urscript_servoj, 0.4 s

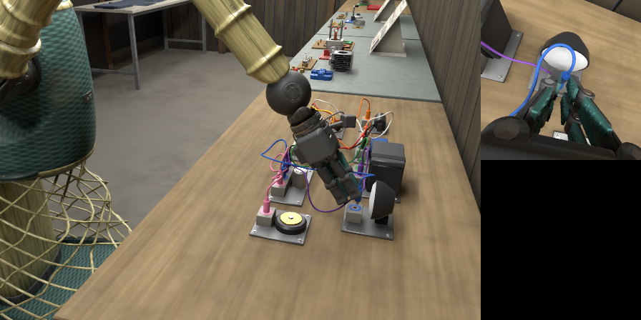R joints 139 8 -7 98 -28 -7 28, 900 -384 70, 55 -14 -82, -22 -97 2, 12. Torso joints 489. Base. Camera 755 -1140 501, -8 89 -44, 100 10 0
servoj([2.4226, 0.1320, -0.1259, 1.7020, -0.4811, -0.1191, 0.4926])
rq_move(229)
set_torso([0.489])
set_base([0.000, 0.000, 0.0000])

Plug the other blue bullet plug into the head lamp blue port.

servoj([2.4116, 0.1194, -0.1303, 1.7090, -0.4747, -0.1023, 0.5000])
rq_move(255)
set_base([0.000, 0.000, 0.0001])
